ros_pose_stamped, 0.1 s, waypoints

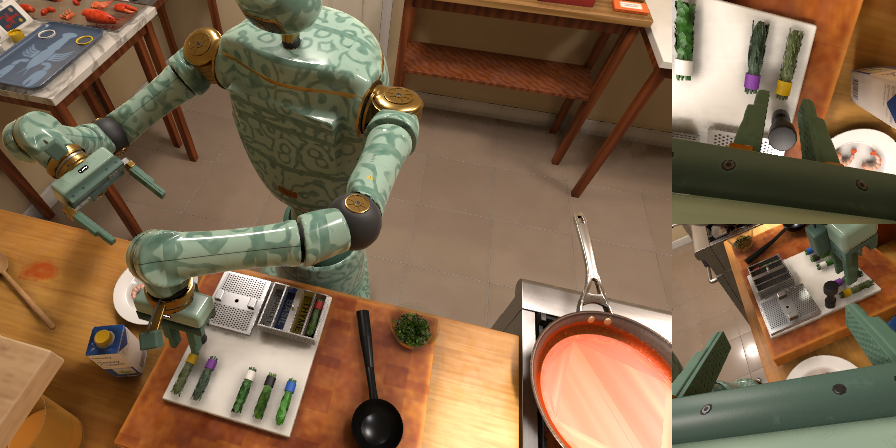R 511 -71 1160, 2 89 -46, 100 -3 -1, 110. L 633 109 1046, 21 4 -98, 22 -98 1, 29. Base. Camera 754 462 1740, -54 -28 -79, -47 88 1
right_pose: {position: {x: 0.5115, y: -0.0713, z: 1.1598}, orientation: {x: -0.613, y: -0.595, z: -0.370, w: 0.365}}
right_gripper: {position: 0.1100}
left_pose: {position: {x: 0.6335, y: 0.1086, z: 1.0456}, orientation: {x: -0.988, y: -0.109, z: -0.108, w: 0.008}}
left_gripper: {position: 0.0288}
base: {forward: 0.0000, left: 0.0000, turn_left: 0.000}

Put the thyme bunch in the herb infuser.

right_pose: {position: {x: 0.5117, y: -0.0713, z: 1.1596}, orientation: {x: -0.611, y: -0.595, z: -0.375, w: 0.363}}
left_pose: {position: {x: 0.6389, y: 0.1095, z: 1.0211}, orientation: {x: -0.988, y: -0.109, z: -0.108, w: 0.008}}
base: {forward: 0.0001, left: -0.0001, turn_left: 0.000}
